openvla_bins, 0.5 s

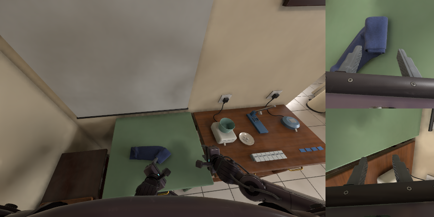R 229 236 647, -7 1 100, -9 -100 0, 45. L -17 314 648, 20 -5 98, 58 81 -7, 64. Base. Head 0 50. Camera 1562, 0 -65 -76

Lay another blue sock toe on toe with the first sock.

128 128 128 128 128 128 104 144 121 171 128 130 131 149 128 128 128 128 128
